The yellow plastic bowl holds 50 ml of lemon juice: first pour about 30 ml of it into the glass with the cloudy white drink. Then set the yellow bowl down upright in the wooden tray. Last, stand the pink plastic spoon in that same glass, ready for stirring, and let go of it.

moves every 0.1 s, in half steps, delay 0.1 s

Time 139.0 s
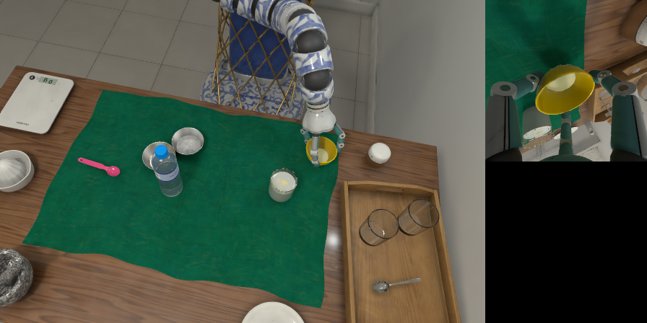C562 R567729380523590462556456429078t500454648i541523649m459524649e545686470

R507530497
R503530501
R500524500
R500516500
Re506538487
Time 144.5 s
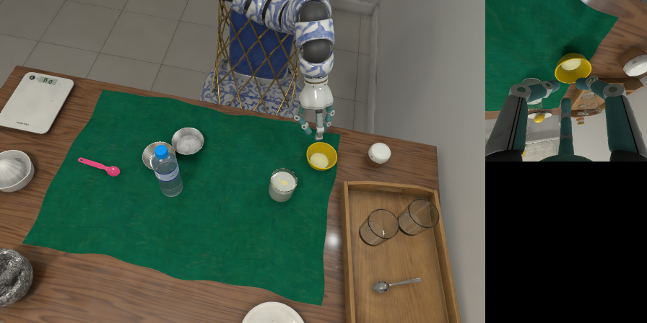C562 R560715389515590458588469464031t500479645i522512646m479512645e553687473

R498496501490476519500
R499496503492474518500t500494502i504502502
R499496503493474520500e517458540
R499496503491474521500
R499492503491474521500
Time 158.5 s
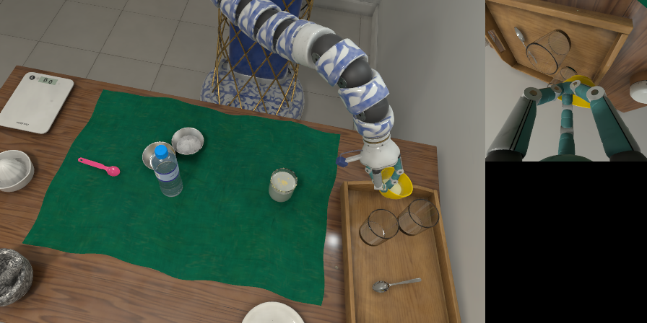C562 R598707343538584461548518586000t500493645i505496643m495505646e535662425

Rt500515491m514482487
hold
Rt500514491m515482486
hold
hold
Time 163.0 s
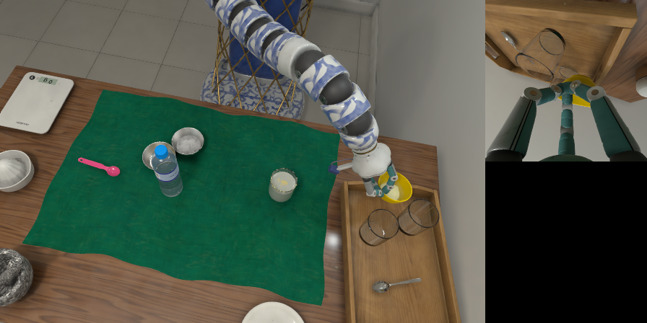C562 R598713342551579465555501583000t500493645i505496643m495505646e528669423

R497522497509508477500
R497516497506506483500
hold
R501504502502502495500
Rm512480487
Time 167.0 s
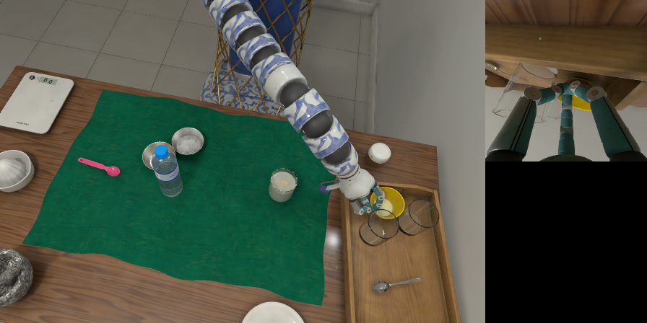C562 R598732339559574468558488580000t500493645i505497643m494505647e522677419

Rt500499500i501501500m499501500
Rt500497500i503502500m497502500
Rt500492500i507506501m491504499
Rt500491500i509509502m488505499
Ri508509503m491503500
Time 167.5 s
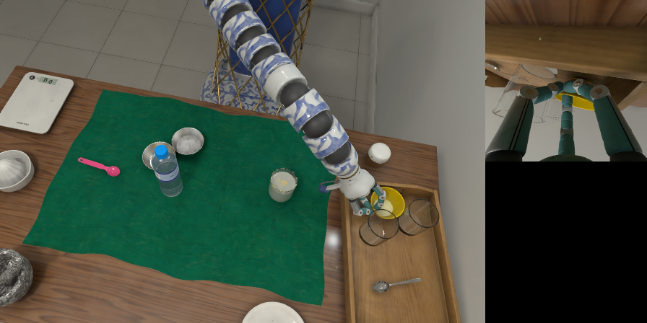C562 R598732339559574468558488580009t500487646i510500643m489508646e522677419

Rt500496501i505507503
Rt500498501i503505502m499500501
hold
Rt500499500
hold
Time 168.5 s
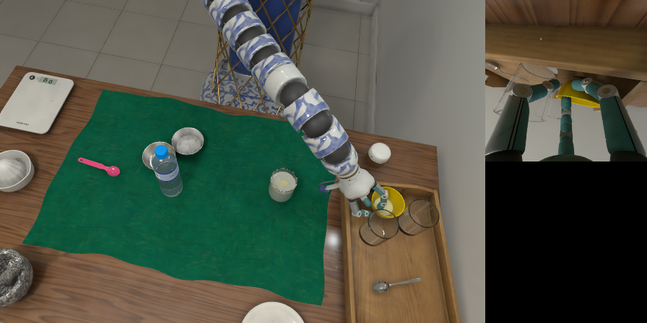C562 R597732339559574468559488580024t500480646i517509647m482511647e522677419

R477466507
R478452509
R479440512
R477430517
R476430522500500500500
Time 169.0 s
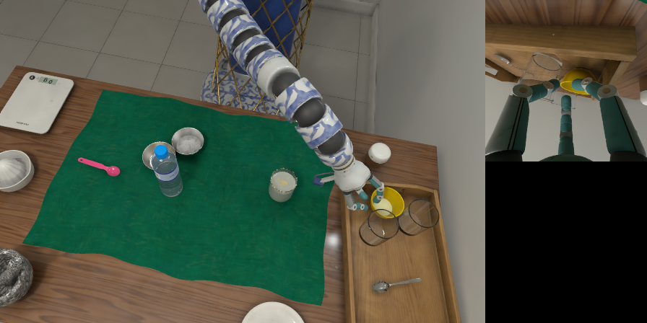C562 R592723341559574467559488580024t500480646i517509647m482511647e519680422

R480440520
R485456516
R493476509
hold
hold
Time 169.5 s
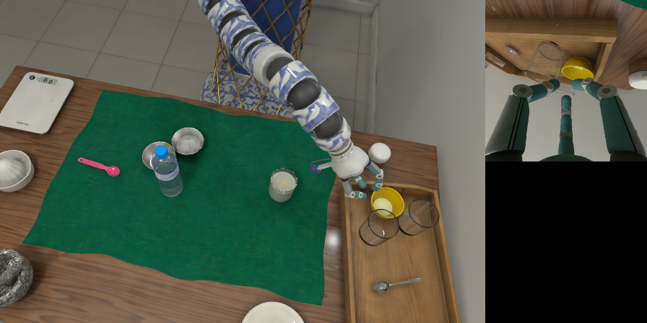C562 R588712344559574467559488580024t500480646i517509647m482511647e518679424

hold
Ri501501500
Rt500491503i508505503m493504502
Rt500472506i525515506m475514505
Rt500451503i542525503m458524503
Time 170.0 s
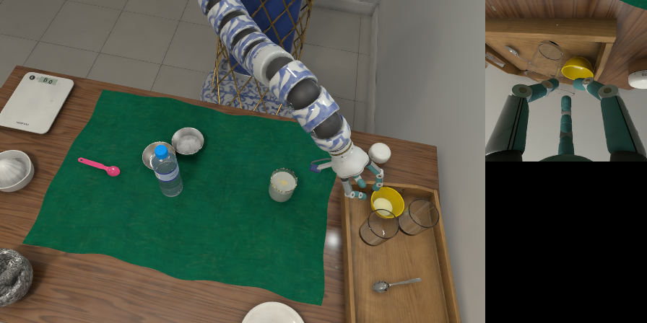C562 R588712344559574467559488580034t500475648i521512648m479512648e518679424

Rt500451497i544526497m455526497
Ri532518494
Rt500482495i516509495m484509495
Rt500492498
hold
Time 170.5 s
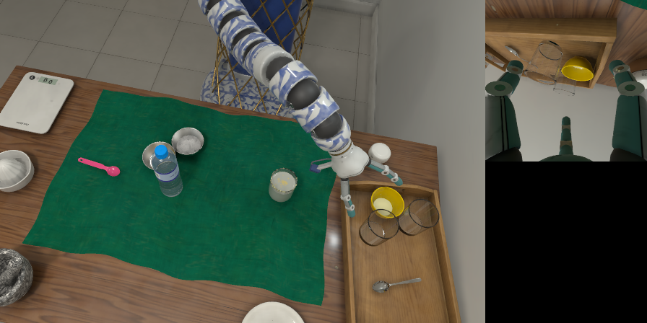C562 R588712344559574467559488580142t500419647i570540647m430540647e518679424

Rt500501500
R498498501t500507500i496498499m505497499
R487490501500502500500t500513500i490494500m510494500
R472478500503506501500t500512500i490494500m509494500
R449462500503508503500t500510500i490494500m509495500
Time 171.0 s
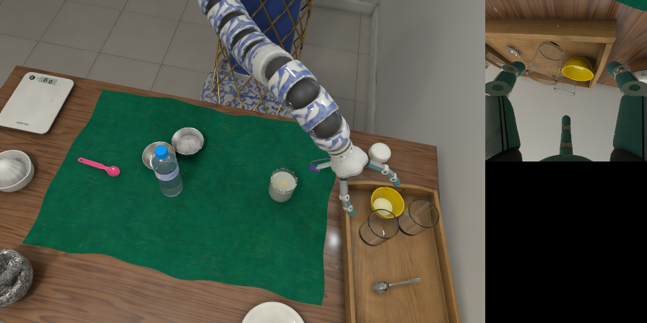C562 R587711344559574467559488580130t500427647i563536647m437536647e518679424

R430448501507512506500t500506500i491495500m509495500
R411438502509514507500t500505500i491495500m509495500
R400428502509516507500t500505500i491495500m509495500
R391428501509516507500t500506500i491495500m509495500
R387428502509516507500t500507500i490495500m509495500
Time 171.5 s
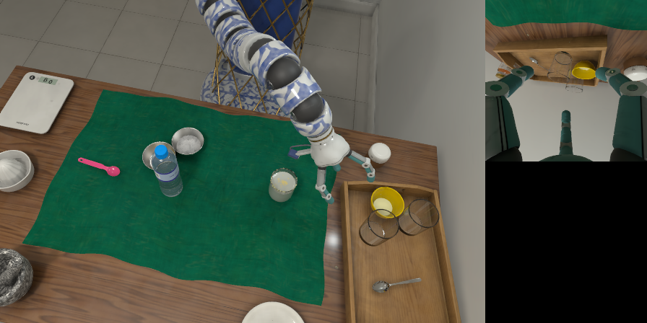C562 R568699344552578465568487572103t500437647i550529647m450529647e511674424

R386430503511518507500t500508500i490494500m510494500
R388438504512518508500t500509500i490494496m510494497
R405448502509514507500t500509500i490494492m510494493
R429462504508510505500t500508500i489494487m510494489
R446470503506508504500t500510496i490494489m510494488
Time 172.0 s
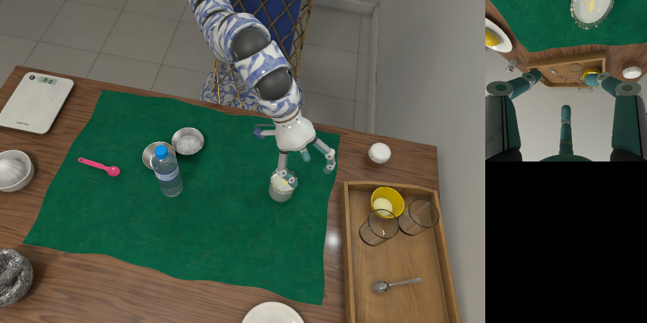C562 R544686344544582464577486562070t500450647i534519641m466520642e499665421

R450474504506508504500t500512491i491494493m510495492e470466499
R448476505506508504500t500511489i497498498m508496497e466460506
R438472506506510504500t500512489i496498499m503498499e455452511
R426470509506512504500t500510494i497499500m502498500e443452509
R417466508508514505500t500508497e434448508
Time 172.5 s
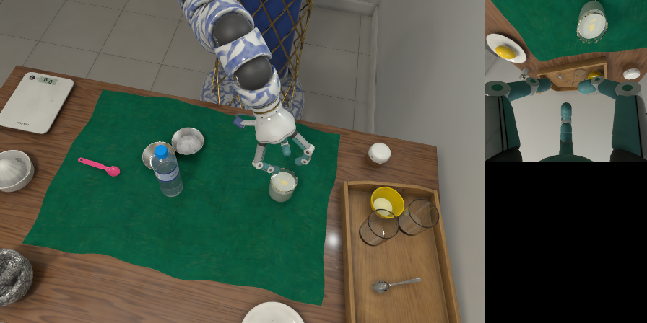C562 R531680345539585465582485556041t500468634i524514633m477513633e492658422

R409468509508516505500t500501502i498499499m503499499e422444508
R401466510511516507500t500501501i490494495m511494494e411438508
R390466514511518507500t500498500i500499500m501500500e404440513
R380470518513520506500t500503498i502501501m498501501e395440512
R375476520513522506500e396446518
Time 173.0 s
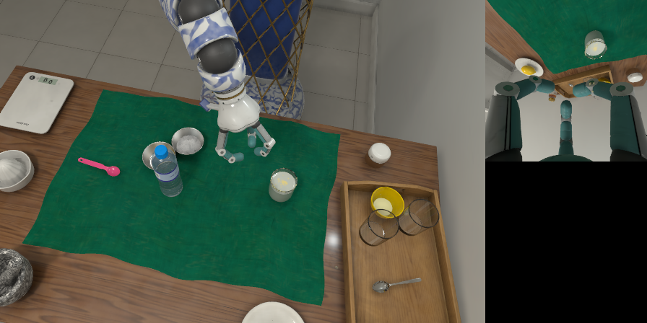C562 R508673347531589467589486544030t500472634i518510631m482510631e475645424

R372480523513522506500e395448516
R373490525513522506500e398454517
R373494525513524506500e402458518
R375502526513524506500e409466520
R374512529515524507500e418474520
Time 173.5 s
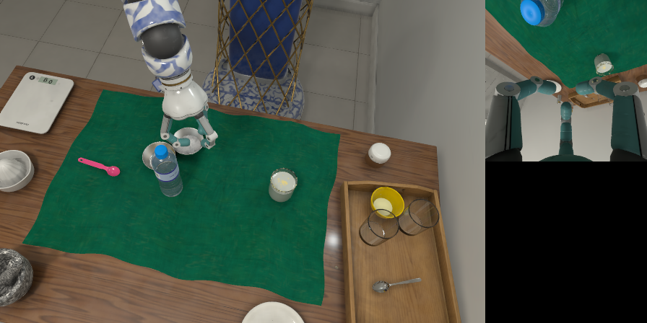C562 R479670352521593471596486525034t500475632i522512632m479512632e452634429

R377520530515522507500e422480521
R377526532513522506500e424490525
R380534533513522506500e431502522
R382542534513524506500e438510522
R387550534513522506500e441518518
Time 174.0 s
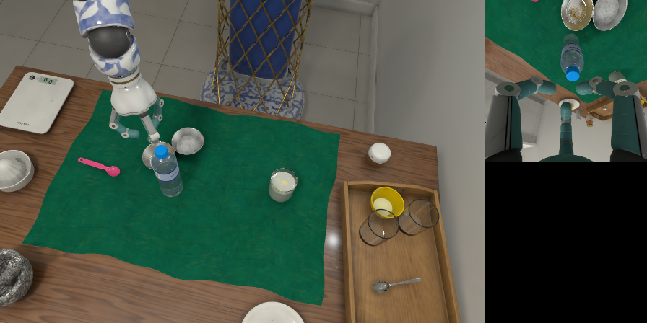C562 R450676359512597478599489507034t500475632i522512632m479512632e435631435

R389556536513522506500e444520521
R391564535513522506500e445524519
R396568535512522504500e446526521
R400572536512520504500
R403576537512520504500
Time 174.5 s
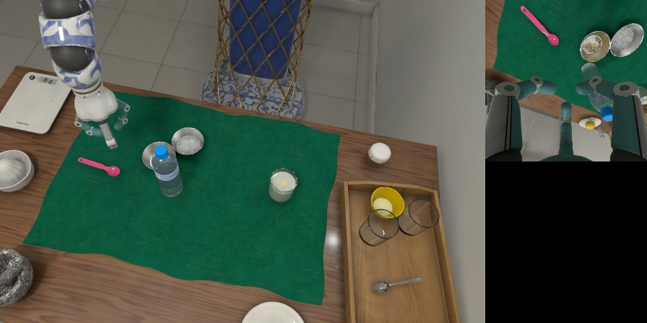C562 R425691367506599486599492488034t500475632i522512632m479512632e422636440

R405580536510520505500
R406582534510518505500
R410584532508518505500
R412588533510518505500
R422584532510516503500
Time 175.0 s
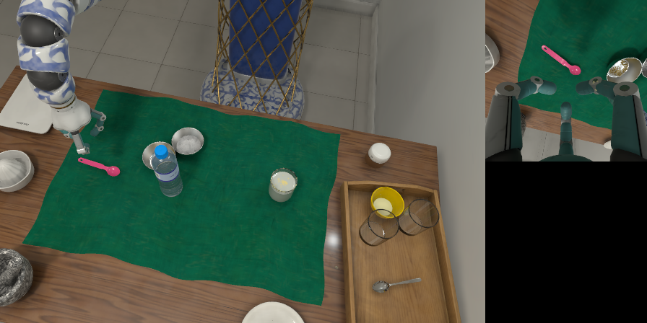C562 R403710375502600495596496473034t500475632i522512632m479512632e411643444

R431574526508514503500
R448558522505510502500
R461540517503508503500
R479518508
R493506503501502502500e492484497
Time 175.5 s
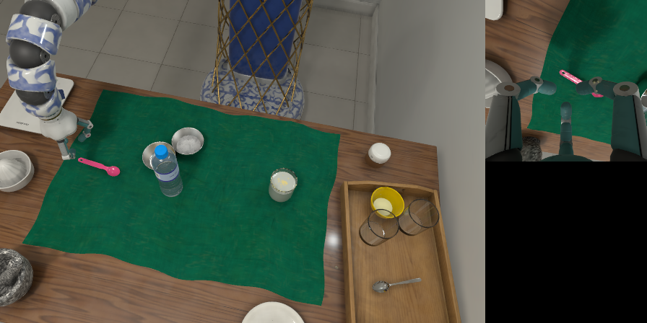C562 R389725380501600500594499465034t500475632i522512632m479512632e404648445

R501500502
hold
hold
hold
hold
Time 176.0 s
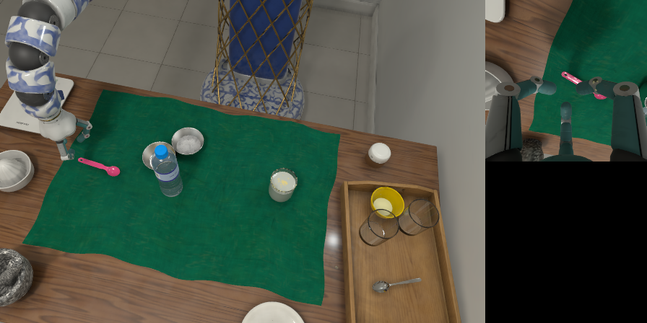C562 R389726380500600500593500464034t500475632i522512632m479512632e403646444

hold
R504496500
hold
hold
hold
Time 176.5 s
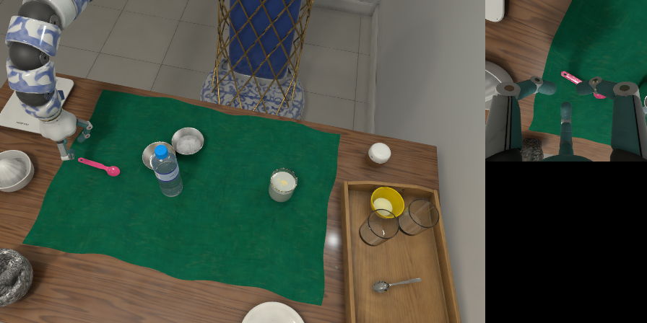C562 R389725380500600500593500464034t500475632i522512632m479512632e403646444

R501512502
R498530501
R497548499
R497558499
R498558501
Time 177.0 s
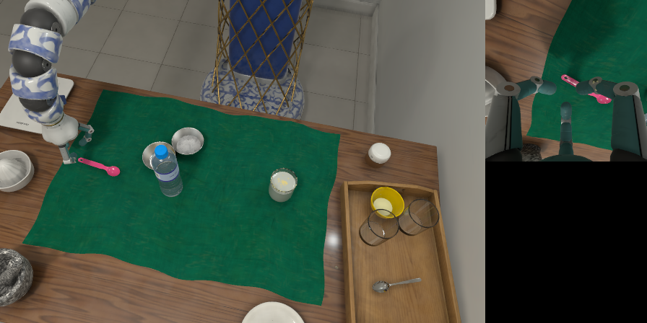C562 R388731380500600500593500464034t500475632i522512632m479512632e403648444

R499552503
R501542502
R502532499498498501500
R503518501
R503506501
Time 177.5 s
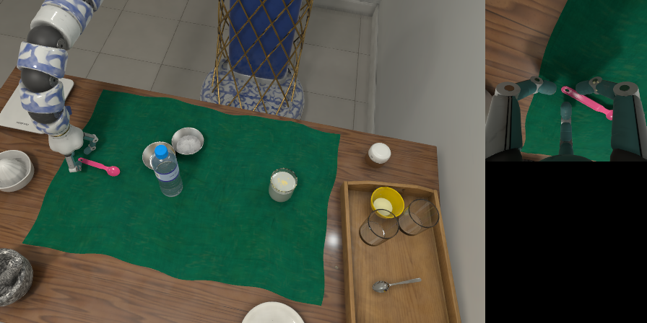C562 R388743380500600500594500465034t500475632i522512632m479512632e403654442

hold
hold
R501498502
R501502502
R503504501
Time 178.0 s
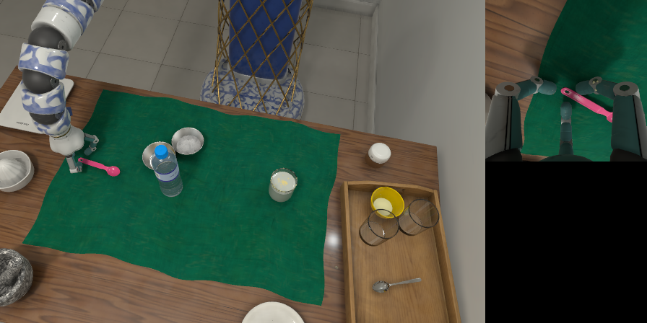C562 R388743380500600500594500465034t500475632i522512632m479512632e403654442

R503506501
R503508501499500503500
R501508502
R501508502
R503508501
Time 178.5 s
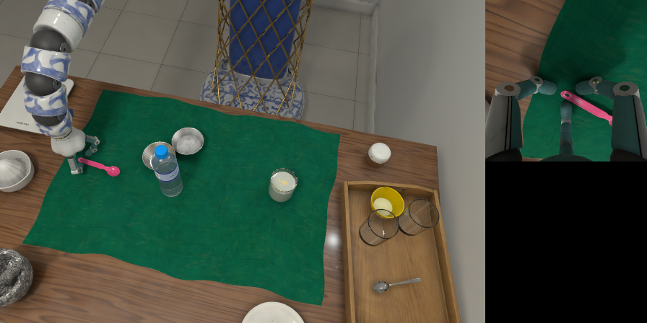C562 R388745380499600500594500465034t500475632i522512632m479512632e403655442

R503498501i500500501
R503496501m499501501
hold
hold
Ri501501501
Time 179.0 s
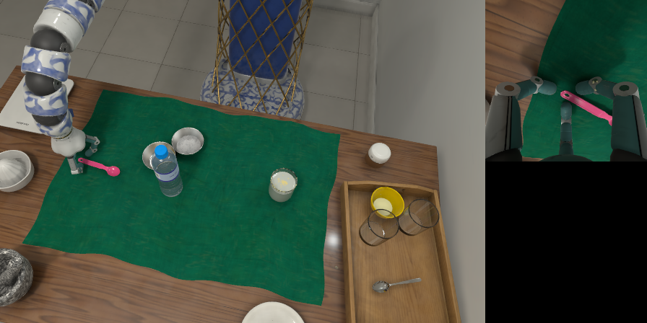C562 R388745380499600500594500465034t500475632i521512632m479513632e403655442

hold
Rt500505500i496498500m504497500
hold
Rm504497500
Rt500503500i496498500m504498500
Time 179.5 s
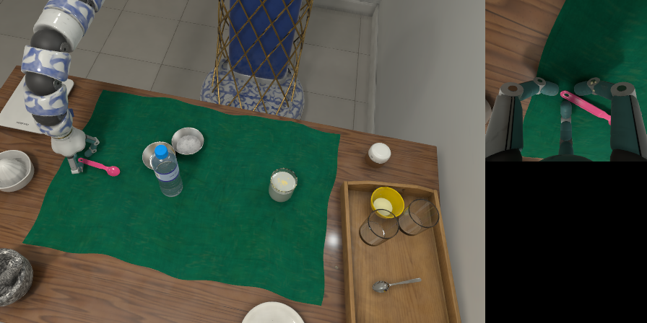C562 R388745380499600500594500465026t500479632i519511632m481511632e403655442

Rt500503500i496498500m504498500
Rt500503500i496498500m504498500
Rt500503500i496497500m504497500
R501500502t500504500i496497500m504497500
Rt500504500i496497500m504497500
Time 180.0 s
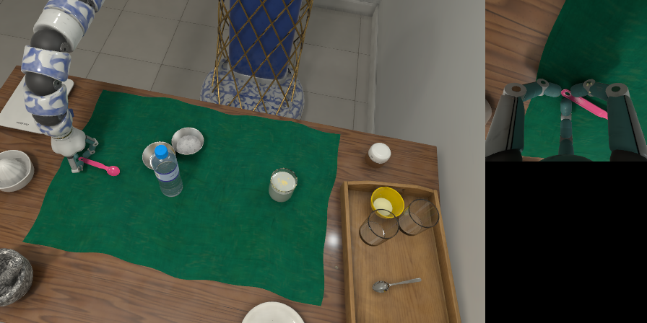C562 R388745380499600500594500465016t500484632i514508632m486508633e403655442

Rt500504500i500501500m500501500
Rt500499500i499500499m501500499
Rt500501499i496498498m504498498
Rt500502498i494496497m506496497
hold
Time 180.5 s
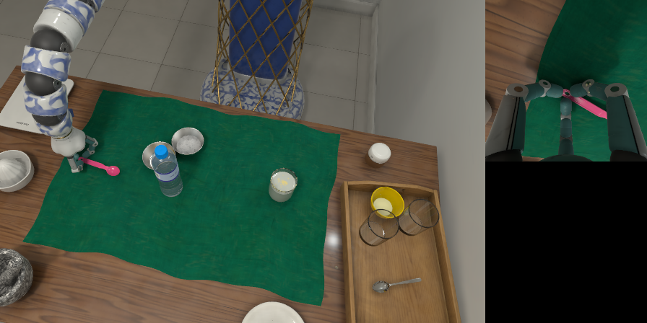C562 R388745380499600499594500465013t500486632i513507632m487507633e403655442

hold
hold
hold
hold
hold
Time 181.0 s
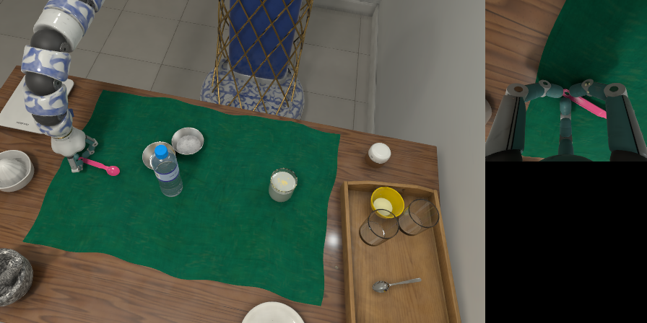C562 R388745380499600499594500465013t500486632i513507633m487507633e403655442

hold
hold
hold
hold
hold
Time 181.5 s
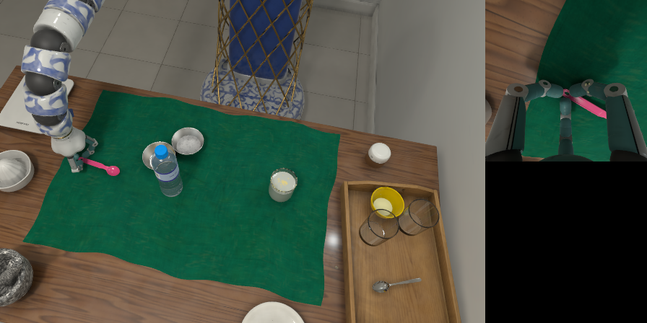C562 R388745380499600499594500465013t500486632i513507633m487507633e403655442

hold
hold
hold
hold
hold
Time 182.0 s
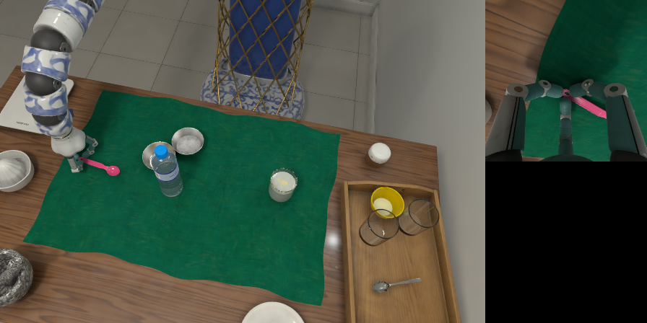C562 R388745380499600499594500465013t500486632i513507633m487506633e403655442

R503492501
R503484501
R503476501
R501470502
R501458502
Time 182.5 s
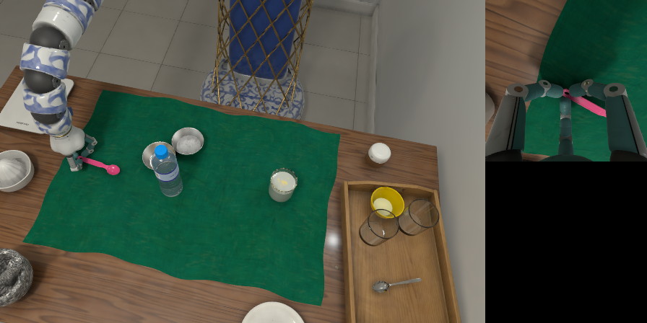C562 R388743380499600499594501465013t500486632i513507633m487506633e403654443

R501448502
R503436501
R503434501
R502442499
R503460503
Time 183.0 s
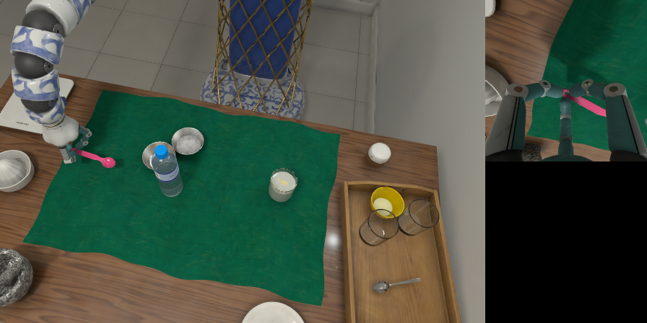C562 R388730379499600499594501465013t500486632i513507633m487506633e403648444

R503476503
hold
hold
hold
R502482499
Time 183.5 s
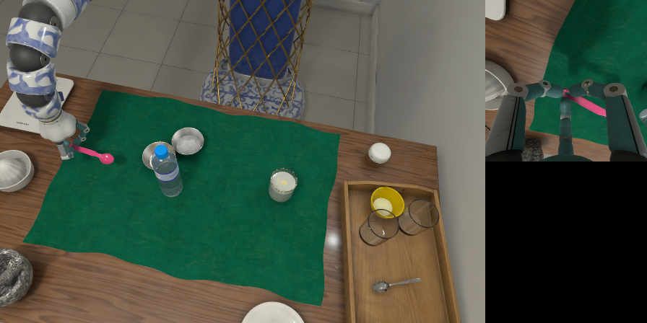C562 R388726380499600500594501465013t500486632i513507633m487506633e403646444

R502462499
R503434501
R503412501
R508394499
R515386490501496504500
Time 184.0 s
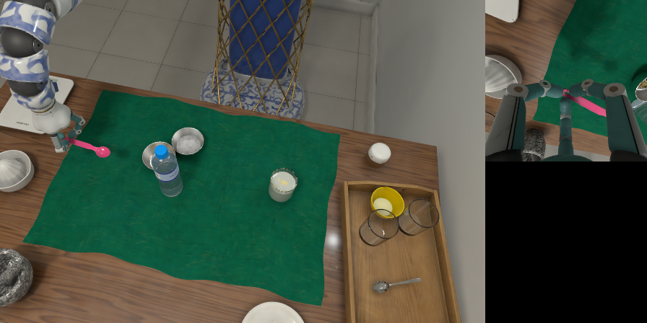C562 R388714379499600499594500465013t500486632i513507633m487506633e403642445

R536384476500486511500
R555390460498478518500
R572398453498472522500
R579404449498470522500
R585408447497470525500
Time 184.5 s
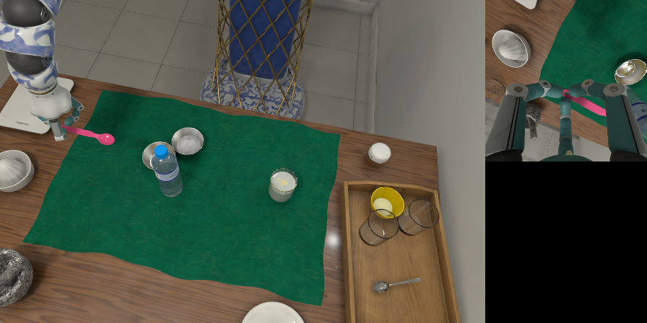C562 R398690372488599497597511478013t500486632i513506633m487506633e411627440

R591416446497470525500
R596420444495468527500
R601426445493466526500
R605432445491466527500
R611442447491466527500
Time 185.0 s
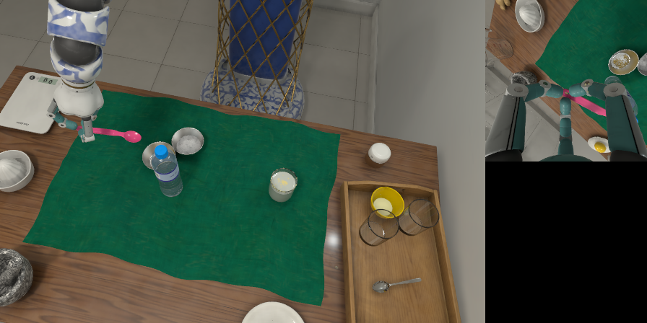C562 R418672359471595489595530502013t500486632i513506633m487506633e433612433

R618452449492464529500
R621460452492464529500
R625470457489464528500
R628480460489466528500
R628490464489468528500
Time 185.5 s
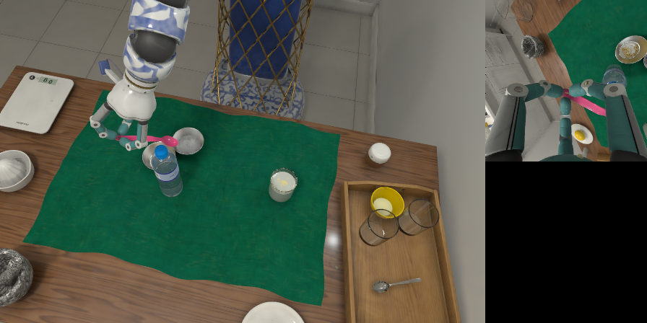C562 R444662347457586472583550524013t500486632i513506633m487506633e456612430

R627498469488468526500
R603502478491474521500
R578506485490480514500
R567508492492484514500e615634499
R566510494492486514500e616620501
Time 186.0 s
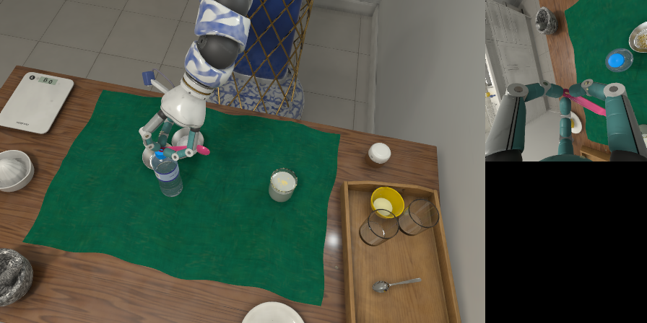C562 R464661340451577458569563535013t500486632i513506633m487506633e476623429

R567514496492486514500e612606507
R576522497493484515500e616600512
R585526498492482518500e615592521
R591526498490482519500e610582525
R595526498490482519500e606574531
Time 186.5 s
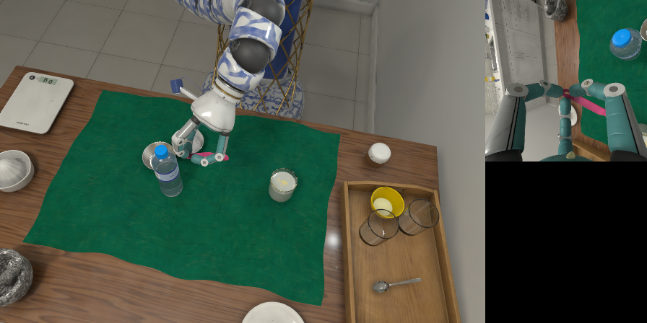C562 R479665338450570448558571539013t500486632i513506633m487506633e497643431

R598530499488480519500e600574533
R605538501488478519500e599578542
R610544503486478520500e597580547
R614552508486478520500e593582554
R616556512486476518500e589584560
